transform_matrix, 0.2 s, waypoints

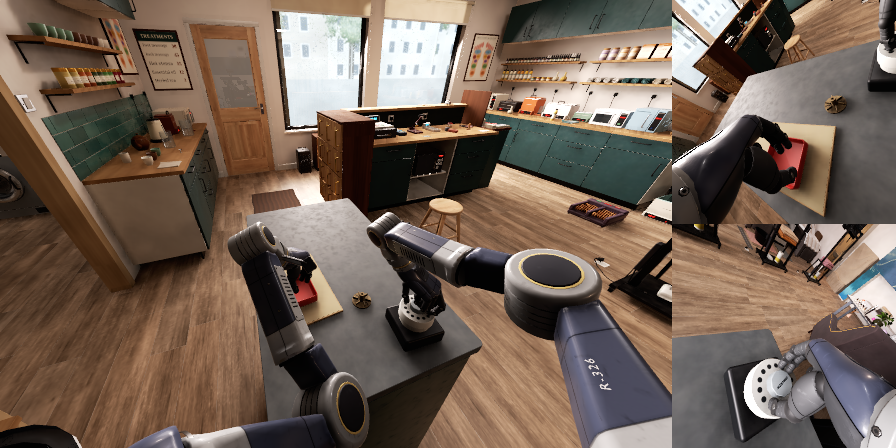R 570 -130 968, 0 0 -100, -34 -94 0, 46, tips 15 16 124, 23 77 126, 6 77 125, -10 41 64, -22 40 58. L 546 189 1011, 0 0 -100, -97 23 0, 27, tips 15 -26 124, 24 -68 125, 6 -68 126, -10 -40 66, -22 -39 59. Base. Camera 123 16 1489, 83 15 -54, 17 -98 0
right matrix: 0.940 -0.340 0.001 0.570 -0.340 -0.940 0.001 -0.130 0.001 -0.001 -1.000 0.968; gripper: 0.046; thumb: 0.015 0.016 0.124; index: 0.023 0.077 0.126; middle: 0.006 0.077 0.125; ring: -0.010 0.041 0.064; little: -0.022 0.040 0.058
left matrix: -0.227 -0.974 -0.003 0.546 -0.974 0.227 0.003 0.189 -0.002 0.004 -1.000 1.011; gripper: 0.027; thumb: 0.015 -0.026 0.124; index: 0.024 -0.068 0.125; middle: 0.006 -0.068 0.126; ring: -0.010 -0.040 0.066; little: -0.022 -0.039 0.059
base: 0.000 0.000 0.000

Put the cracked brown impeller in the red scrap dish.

right matrix: 0.972 -0.236 0.006 0.570 -0.236 -0.972 0.002 -0.130 0.005 -0.004 -1.000 0.988; thumb: 0.014 0.016 0.124; ring: -0.010 0.040 0.066; little: -0.021 0.039 0.060
left matrix: -0.212 -0.977 -0.006 0.549 -0.977 0.212 0.006 0.183 -0.004 0.007 -1.000 1.009; ring: -0.010 -0.040 0.065; little: -0.021 -0.039 0.059
base: 0.000 -0.001 0.001
